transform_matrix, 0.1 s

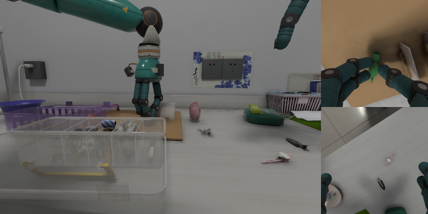R 439 -33 942, 0 0 -100, 0 100 0, 126, tips 0 -75 146, 12 74 147, -12 74 147. L 496 316 792, 0 0 -100, 100 3 0, 9, tips 0 14 145, 12 -12 146, -12 -13 148. Base. Head 34 10. Camera 163 52 884, 81 56 -17, 56 -83 0
right matrix: -1.000 0.001 -0.001 0.439 0.001 1.000 0.000 -0.033 0.001 0.000 -1.000 0.942; gripper: 0.126; thumb: 0.000 -0.075 0.146; index: 0.012 0.074 0.147; middle: -0.012 0.074 0.147
left matrix: -0.028 1.000 0.002 0.496 1.000 0.028 -0.002 0.316 -0.002 0.002 -1.000 0.792; gripper: 0.009; thumb: 0.000 0.014 0.145; index: 0.012 -0.012 0.146; middle: -0.012 -0.013 0.148
base: 0.000 0.000 0.000
head: 0.599 0.174

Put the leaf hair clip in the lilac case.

right matrix: -1.000 0.002 0.000 0.438 0.002 1.000 0.000 -0.033 0.000 0.000 -1.000 0.942
left matrix: 0.106 0.994 0.005 0.473 0.994 -0.106 -0.001 0.345 0.000 0.005 -1.000 0.821; gripper: 0.000; thumb: 0.000 0.010 0.144; index: 0.012 -0.008 0.145; middle: -0.012 -0.007 0.146
